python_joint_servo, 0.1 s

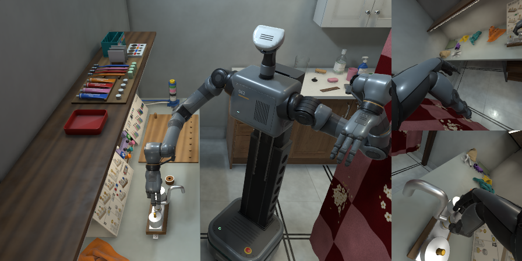R joints 28 37 -34 96 49 -61 -6, 612 -139 125, 0 -1 -100, 72 69 -1, 34, tips 16 22 123, 26 71 124, 6 73 125, -13 41 59. L joints -24 67 89 135 107 -114 23, 265 440 545, 0 0 -100, -100 0 0, 96, tips 17 13 122, 29 -106 123, 6 -107 125, -18 -107 121. Torso joints 776. Base. Camera 1124 594 1158, -58 -56 -60, -69 72 0
right.servo_j([0.482, 0.640, -0.588, 1.672, 0.856, -1.063, -0.101])
right.gripper.move(0.034)
right.move_thumb(0.016, 0.022, 0.123)
right.move_index(0.026, 0.071, 0.124)
right.move_middle(0.006, 0.073, 0.125)
right.move_ring(-0.013, 0.041, 0.059)
left.servo_j([-0.425, 1.175, 1.547, 2.364, 1.866, -1.989, 0.407])
left.gripper.move(0.096)
left.move_thumb(0.017, 0.013, 0.122)
left.move_index(0.029, -0.106, 0.123)
left.move_middle(0.006, -0.107, 0.125)
left.move_ring(-0.018, -0.107, 0.121)
torso.move(0.776)
base.move(0.000, 0.000, 0.000)

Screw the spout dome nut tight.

right.servo_j([0.624, 0.671, -0.604, 1.498, 1.288, -1.151, -0.691])
right.gripper.move(0.035)
right.move_thumb(0.017, 0.021, 0.123)
right.move_index(0.026, 0.072, 0.124)
right.move_middle(0.006, 0.073, 0.124)
right.move_ring(-0.013, 0.040, 0.065)
